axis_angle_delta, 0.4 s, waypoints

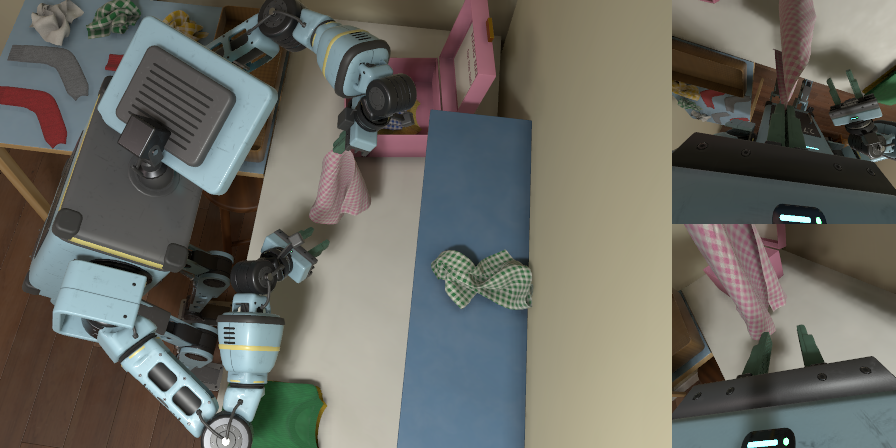R 435 3 985, 48 71 -52, 83 -56 0, 36. L 469 142 1155, -46 -3 -89, 7 -100 -1, 2. Base. Camera 578 -639 2399, -7 43 -90, 99 13 -1

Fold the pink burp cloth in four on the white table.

right position: 0.7 3.2 -1.1; rotation: 0.26 -0.13 -0.96 4.9
left position: 0.0 0.0 0.0; rotation: -0.26 0.13 0.96 0.1; gripper: 0.0
